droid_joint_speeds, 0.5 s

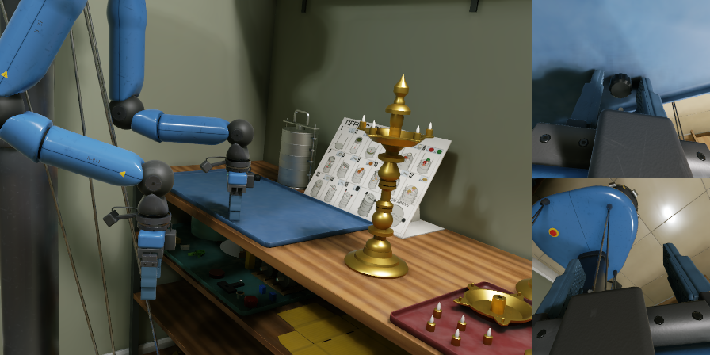R joints 0 -36 111 0 -74 0, 190 -216 815, 0 0 -100, 0 -100 0, 94. L joints -15 -8 100 0 -92 15, 376 135 861, 0 0 -100, 0 -100 0, 41. Torso joints 809. Base. Camera 281 -1242 1308, 12 96 -24, 99 -11 8

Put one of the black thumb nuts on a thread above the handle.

[0.00, 0.00, 0.00, 0.00, 0.00, 0.00, 0.00, 0.00, 0.00, 0.00, 0.00, 0.00, 0.00, 0.81, 0.000, 0.000, 0.000, 0.000]
